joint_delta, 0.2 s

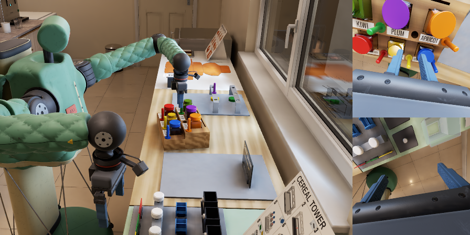R joints 15 109 -7 105 110 -92 12, 563 -685 292, 0 0 -100, 0 -100 0, 110. L joints 105 58 -93 128 102 -92 87, 589 226 189, 0 -1 -100, 30 -95 0, 36. Torso joints 501. Base. Camera 825 -1336 860, -14 89 -43, 99 17 2

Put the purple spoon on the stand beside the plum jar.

R499500500499500500499500 L499553501475489480408500
